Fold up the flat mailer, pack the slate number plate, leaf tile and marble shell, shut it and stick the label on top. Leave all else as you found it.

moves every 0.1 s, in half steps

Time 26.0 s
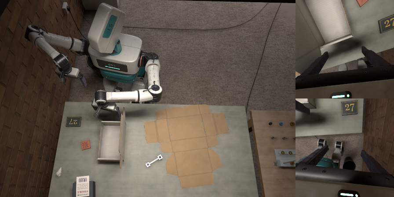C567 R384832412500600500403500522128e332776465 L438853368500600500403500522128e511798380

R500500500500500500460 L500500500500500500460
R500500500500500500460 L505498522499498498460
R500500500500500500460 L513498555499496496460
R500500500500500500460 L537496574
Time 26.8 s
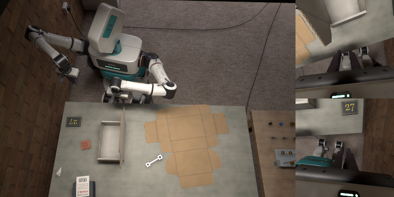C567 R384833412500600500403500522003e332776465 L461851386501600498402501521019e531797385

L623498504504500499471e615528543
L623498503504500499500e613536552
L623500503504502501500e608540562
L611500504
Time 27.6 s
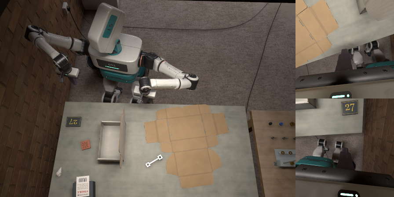C567 R384833412500600500403500522000e332776465 L497851388499600500403500522000e566810405

hold
hold
B500500502
B500500507
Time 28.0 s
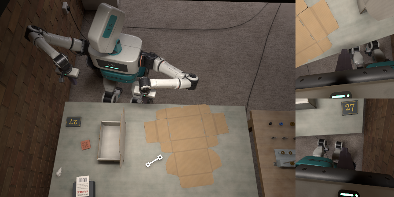C567 R385833412500600500402500522000e332776465 L497851388500600500402500522000e566809405

B499500514
B498500521
L502500499 B498500528
B498500535
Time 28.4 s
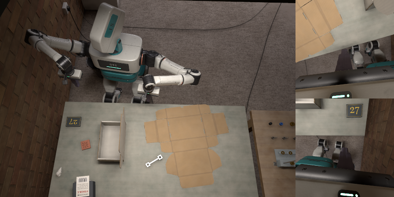C567 R390833408500600500401500515000e333776459 L504851392500600500401500515000e570809412

B498500541
R502500499 B497500547
L501500502 B496500553
B496500559
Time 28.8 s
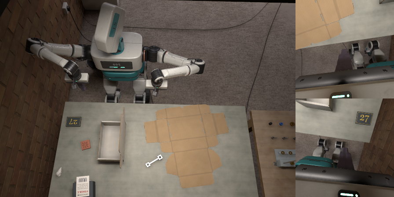C567 R399833402500600500400500502000e338776443 L515851401500600500400500502000e578810431

L501500502500498500500 B496500563
L500500500 B496499568
B495499572
R500500500 B495500575
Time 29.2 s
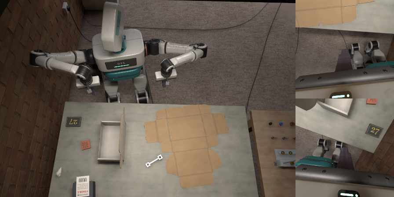C567 R416833395500600500402500482000e347776423 L529851417500600500402500481000e585810460

B495500577
R502500499 B495500580
B495499582
B495499583
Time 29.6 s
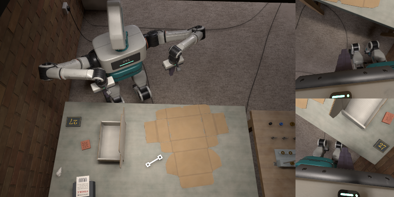C567 R438833391500600500409500459000e364776402 L542851440500600500409500458000e586810495

B495500583
B494500583
B494500583
B495499582
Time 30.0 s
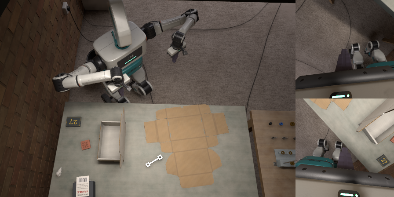C567 R463832394500600500424500435000e386776385 L549851470500600500425500434000e577810531

B495499580
B495500577
B495500574
B496500570
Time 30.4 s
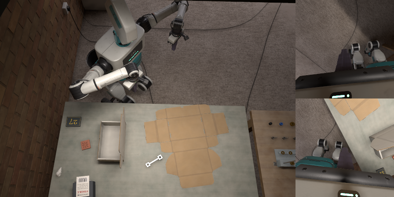C567 R482833401500600500442500419000e410776374 L548851495500600500442500418000e561810562

B496500566
B496500561
B496499557
B497499551
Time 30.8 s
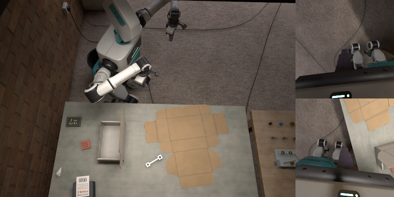C567 R496833409500600500457500410000e431776370 L543851514500600500458500409000e544810583

R499500498 B497500545
B497500539
L500500500 B498500533
B499500526
